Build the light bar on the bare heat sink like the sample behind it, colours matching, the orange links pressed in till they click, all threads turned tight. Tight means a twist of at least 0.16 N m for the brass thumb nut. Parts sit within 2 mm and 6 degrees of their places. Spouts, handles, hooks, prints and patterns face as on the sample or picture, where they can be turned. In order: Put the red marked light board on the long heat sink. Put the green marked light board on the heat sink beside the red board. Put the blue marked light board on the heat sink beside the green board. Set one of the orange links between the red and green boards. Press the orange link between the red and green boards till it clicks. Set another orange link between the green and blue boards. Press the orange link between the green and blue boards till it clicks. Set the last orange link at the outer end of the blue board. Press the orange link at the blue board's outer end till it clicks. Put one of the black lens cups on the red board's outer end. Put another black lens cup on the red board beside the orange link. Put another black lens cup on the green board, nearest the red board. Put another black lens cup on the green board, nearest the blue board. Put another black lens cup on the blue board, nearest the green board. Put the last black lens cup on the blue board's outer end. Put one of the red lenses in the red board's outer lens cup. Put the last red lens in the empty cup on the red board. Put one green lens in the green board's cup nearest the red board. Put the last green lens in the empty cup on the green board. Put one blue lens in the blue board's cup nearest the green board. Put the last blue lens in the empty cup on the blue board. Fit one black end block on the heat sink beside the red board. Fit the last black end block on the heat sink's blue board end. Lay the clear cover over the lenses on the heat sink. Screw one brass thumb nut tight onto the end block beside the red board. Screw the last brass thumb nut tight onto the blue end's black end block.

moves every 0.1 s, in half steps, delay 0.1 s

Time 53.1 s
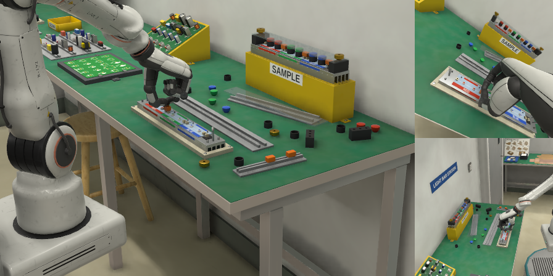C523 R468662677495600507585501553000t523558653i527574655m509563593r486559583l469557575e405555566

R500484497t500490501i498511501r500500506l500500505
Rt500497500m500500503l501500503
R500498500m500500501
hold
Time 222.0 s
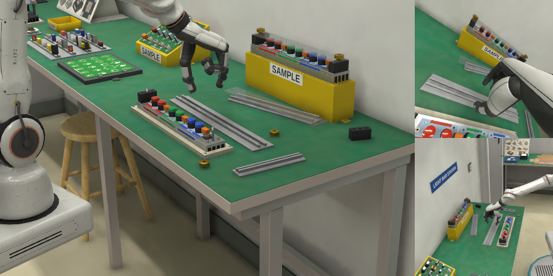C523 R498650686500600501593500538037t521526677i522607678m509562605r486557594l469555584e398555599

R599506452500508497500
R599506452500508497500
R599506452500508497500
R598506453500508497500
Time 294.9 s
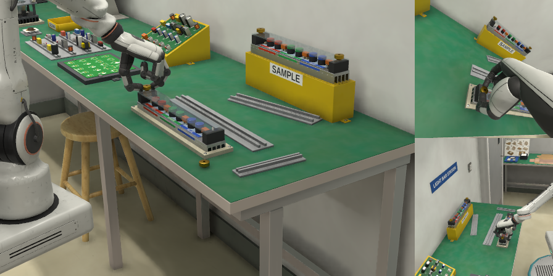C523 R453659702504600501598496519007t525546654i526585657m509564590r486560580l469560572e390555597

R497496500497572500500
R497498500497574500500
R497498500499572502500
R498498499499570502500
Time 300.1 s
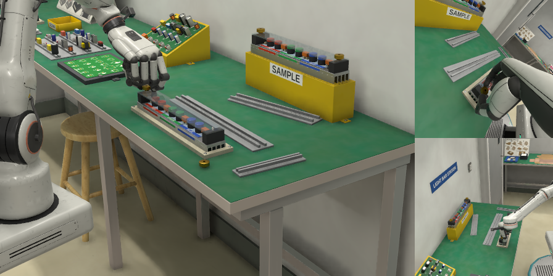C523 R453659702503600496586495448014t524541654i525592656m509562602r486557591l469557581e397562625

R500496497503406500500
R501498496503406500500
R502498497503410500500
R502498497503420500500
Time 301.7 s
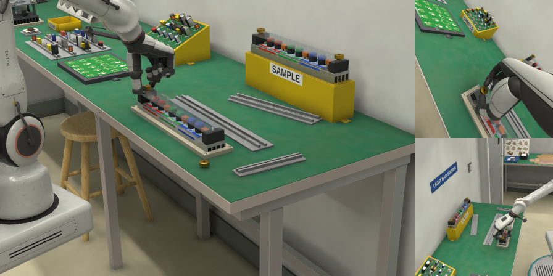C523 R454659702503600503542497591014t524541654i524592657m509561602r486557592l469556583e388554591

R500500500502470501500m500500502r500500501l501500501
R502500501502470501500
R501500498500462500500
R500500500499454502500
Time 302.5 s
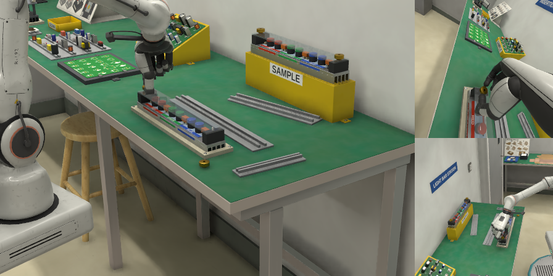C523 R453659703500600504480496598014t524542655i524592657m509561604r486557593l470556584e398556600

R500500500498412503500
R498502499498406503500r500500501
R497502498499404502500m500500501
R497502498496408502500l500500501
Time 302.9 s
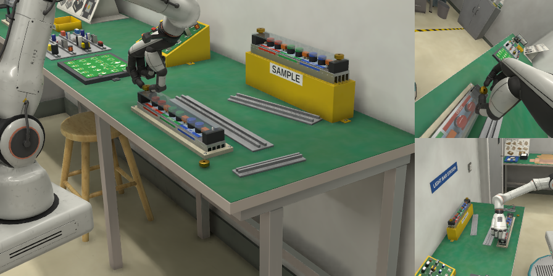C523 R453659704498600504423496563014t524541655i524592657m509561604r486557593l470556584e412561613

R498500499496426502500
R498502499496448502500
R498500496494474501500
hold
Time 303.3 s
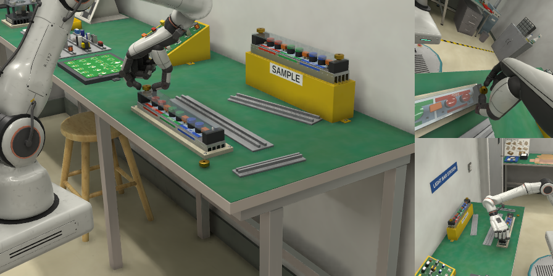C523 R453659704496600503402495520014t524542655i524592657m509561605r486557594l470556585e421569626

R501502496497498500500
hold
R500500497
Rt500502500i500497500
Rt500504500i501495500
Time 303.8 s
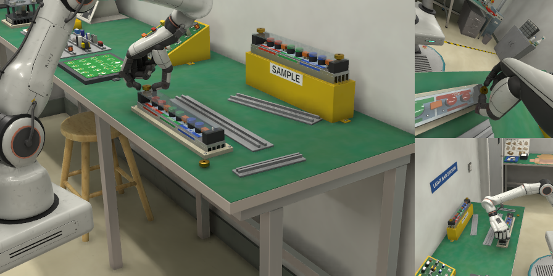C523 R453659704496600501402496518014t524542655i524592657m509561605r486557594l470556585e422570627

Ri501495500
Rt500503500i501495500
Rt500499500i500495500
Rt500498500i500499500
Rt501504498i501495497m500501498r500500498l500500498
Rt501512495i502490494m500500496r500500496l501500496
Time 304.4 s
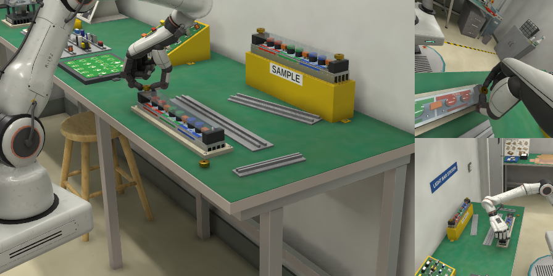C523 R452659704496600501402496518008t524544655i525586657m509561605r486557594l470556585e422571628

R501500498500504500500t502515493i503485492m500500495r500500496
R501498498500522500500t501513494m500500495r500500496l501501496
R502496497500542500500t501514495i502485494m500500495r500500496l501501496
R502496497500558500500m500500496r500500496
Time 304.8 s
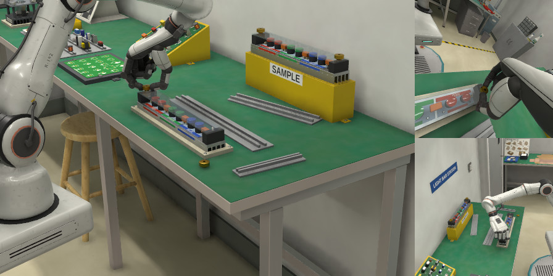C523 R453659704496600501403496525005t525547653i526585655m509562600r486557589l470556580e421570626

R502496497503568500500t502514495m500500496r500501496l500501497
R502496497503572500500i503485493m500500496r500501496l500501497
R502498497503572500500m500500496r499501496l500501497
R502498497502572497500m500501496r499501496l500501497
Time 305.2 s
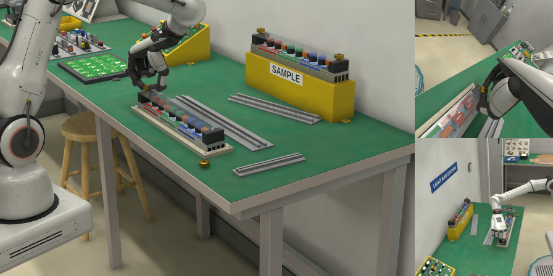C523 R453659704496600502426496567005t524547654i525585656m509562594r486558584l470558576e414563616

R501498496502572497500
R501498496502572497500
R501498496502572497500m500501498r500502499l500501499
R501498496502566497500
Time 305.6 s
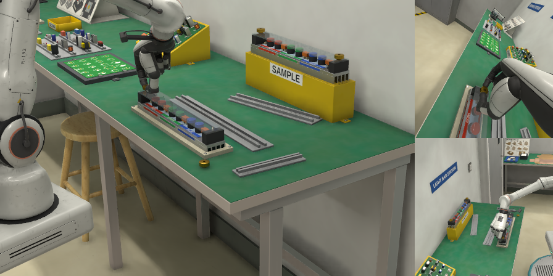C523 R453659703498600503471497596006t524547654i526584656m509563590r486559581l469559573e402557604

R501498496501560496500
R501498496500552497500
R501498496501542498500
R501498496502536497500
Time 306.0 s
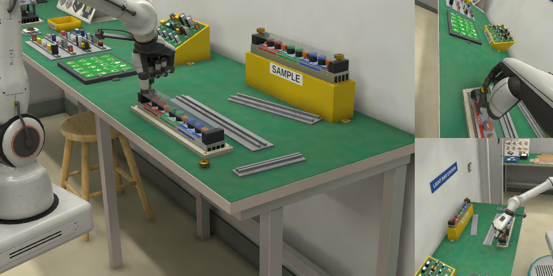C523 R454659703500600503516497599006t524547654i526584656m509564589r486560580l469560572e392555595

R500498497501534496500
R500498497500532497500
R500498497500530500500
R500498497500530500500
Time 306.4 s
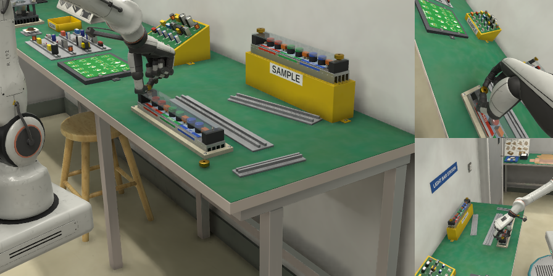C523 R454660703502600503542497591006t524547654i526584656m509564589r486560580l469560572e389554591

R498498499500530500500
R498498499500530500500
R497498498500532500500
R497498498500536497500
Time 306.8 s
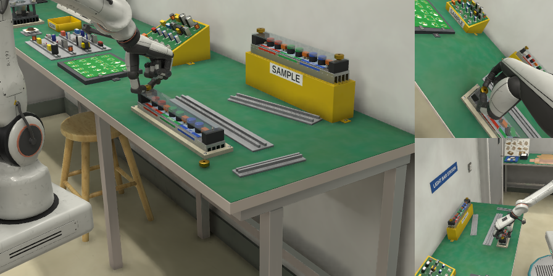C523 R454660702502600502561497579006t524547654i526584656m509564589r486560580l469560572e388554590

R498496499498538499500
R498496499500540500500
R498498499500550500500
R497496498498564499500
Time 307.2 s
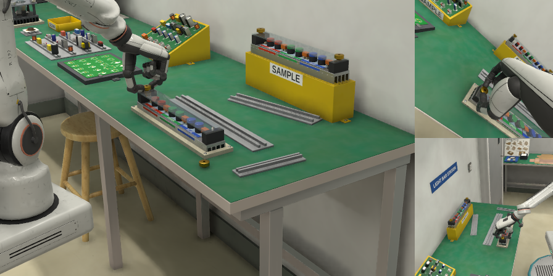C523 R454659702503600502581497559006t524547654i526584656m509564589r486560580l469560572e388554591

R498496499498572499500
R497496500498572499500
R497496500498572499500t503515493r499501499
R497496500497572500500
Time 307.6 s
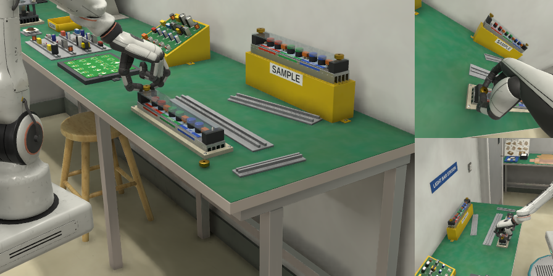C523 R453659702505600500599495513006t524547654i526584656m509564589r486560580l469560572e391555601

R497496500499572502500
R496498499499572502500
R496498499499572502500
R497498500498572503500
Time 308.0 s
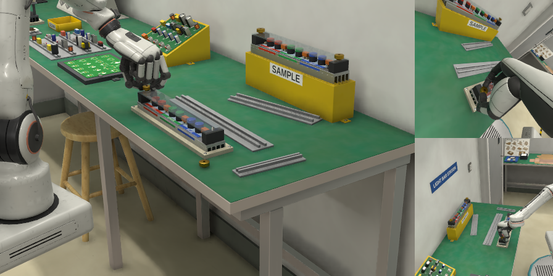C523 R453659702505600498591495460006t524547654i526585657m509564589r485561580l469560572e394559618

R497498500498572503500
R497498500498572503500
R497498500499572502500
R497498500499572502500
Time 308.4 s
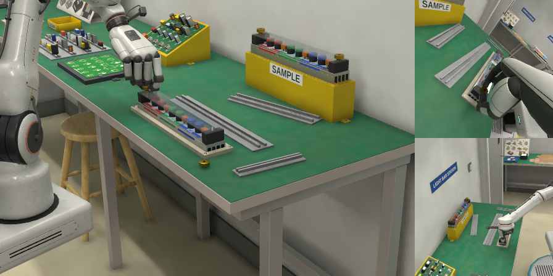C523 R452659702503600496557495418006t524547654i526585657m509564589r485561579l469560572e400567633

R497498500500572503500
R497498500500572503500
R497498500500570503500
R497498500500572503500
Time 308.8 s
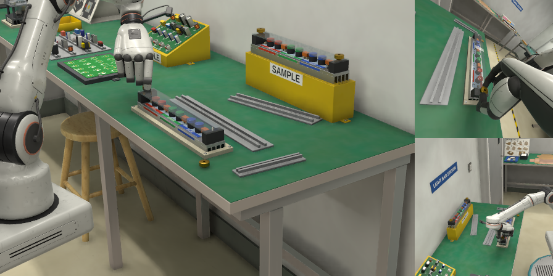C523 R452659702502600494507494400006t524547654i526584657m509564589r485561579l469560572e408576644

R498498499503572502500
R498498499503572502500
R498498499503572502500t504515494
R500498500503572502500
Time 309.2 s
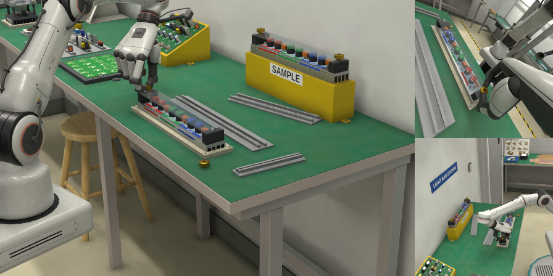C523 R452659703500600494455495411006t524547654i526584656m509564589r485561579l469560572e416582647

R500498500503570502500
R500498500505570504500
R500498500505562504500
R501498498505550504500t503512495i502489494
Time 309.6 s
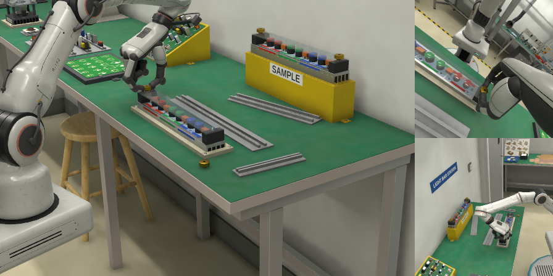C523 R452659703498600495416496446006t525547654i526584656m509564589r485561579l469560572e422581643

R501498498506530502500t501505498i501495498
Rt500499500i500500501
Ri500501500
Rt500498500i499502500
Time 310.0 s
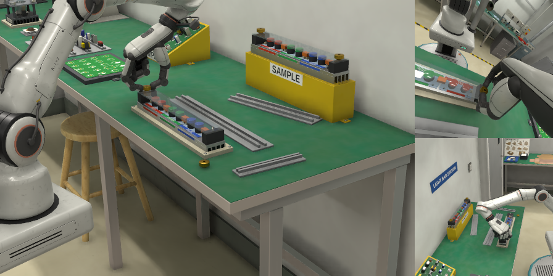C523 R452659703497600497406496467007t524545654i526585656m509564589r485561579l469560572e423579639

Rt501498500i500502500
Rt500495500i499506500m500500502r500499501l500499501
Rt500495500i499506500m500499508r500498506l501497504
Rt500495500i499506500m500499508r500498505l502496506
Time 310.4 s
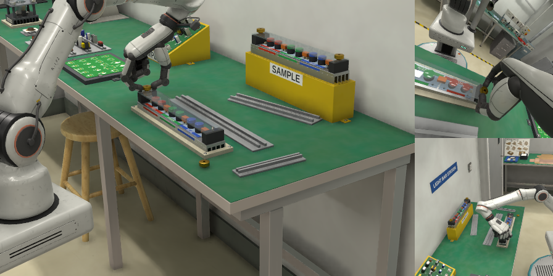C523 R452659703497600498406496467012t525543654i526588656m509564589r485561580l468560572e424578638

Ri499504500m500500509r500498509l501498505
Rt500498501m499500508
Rm499499507r500499506l500500502
Rt500502501m500499505r500500505l501499506
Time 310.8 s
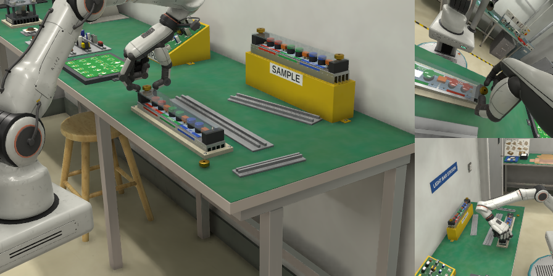C523 R452659703496600498406496467019t525538654i524594656m509563600r486557589l469556579e424578638

Rt500505499i500498499r500500503l501499505
Rt500511497i501492497m500500497r500501498l501500501
R498500499499498502500t501515495i502486495m500500495r500500496l501501496
R498498499500480500500t501514495i502487495r500500496
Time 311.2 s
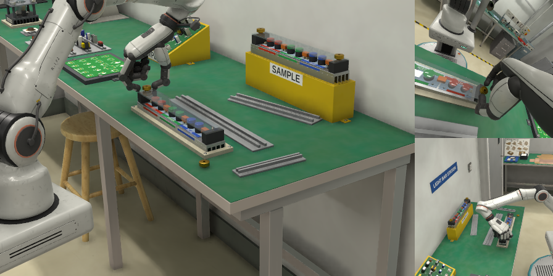C523 R452659703496600498406496467012t525543653i525592655m509562604r486557593l470555583e424578638

R497498498500458500500t500494502i499504503m500500503r500500503l500500503
R498498496500440500500t500492503i499506504m500500503r500500503l500500502
R498498496498430499500t500492503i499507504m500500503r500500503l500500503
R497500498498422499500i499503501m500501503r500500502l501500502
